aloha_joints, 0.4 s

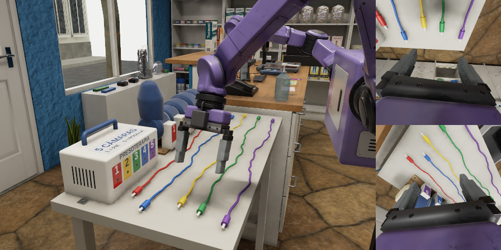R joints 139 70 52 89 60 128 97, 479 -452 218, -4 0 -100, -80 60 4, 94. L joints 165 10 8 123 -28 -57 127, 436 290 137, 8 33 -94, -97 24 0, 94. Torso joints 668. Base. Camera 276 877 428, 29 -90 -32, -95 -30 0
[2.874, 0.167, 0.148, 2.143, -0.489, -1.000, 2.225, 1.00, 2.430, 1.221, 0.913, 1.556, 1.051, 2.229, 1.685, 1.00, 0.668, 0.000, 0.000, 0.000]

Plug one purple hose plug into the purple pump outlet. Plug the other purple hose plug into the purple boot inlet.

[2.872, 0.165, 0.148, 2.143, -0.490, -0.997, 2.226, 1.00, 2.285, 1.318, 1.045, 1.670, 0.964, 2.226, 1.022, 1.00, 0.669, 0.000, 0.000, -0.001]
